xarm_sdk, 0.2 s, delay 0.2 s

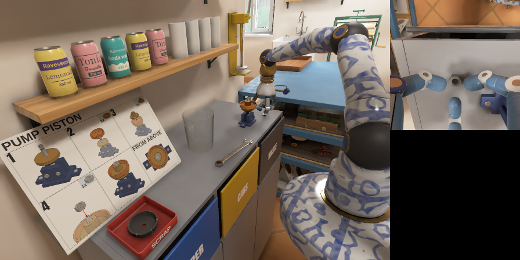R 488 -353 22, 1 -1 -100, 42 91 -1, 27, tips 0 -21 133, 19 11 132, -19 11 132. Base. Camera 62 588 485, 61 -64 -48, -75 -66 -8
arm.set_servo_cartesian([487.6, -353.2, 22.2, -179.6, 0.7, 154.9])
arm.set_gripper_position(160)
arm.move_thumb(0.0, -21.0, 132.5)
arm.move_index(18.8, 10.6, 132.5)
arm.move_middle(-18.6, 10.8, 132.5)
base.move(0.0, 0.0, 0.0)

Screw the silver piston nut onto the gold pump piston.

arm.set_servo_cartesian([488.6, -352.7, 0.9, -179.6, 0.8, 154.9])
arm.set_gripper_position(154)
arm.move_thumb(0.0, -21.3, 132.7)
arm.move_index(18.0, 10.3, 132.8)
arm.move_middle(-17.8, 10.4, 132.8)
base.move(0.1, 0.1, 0.0)
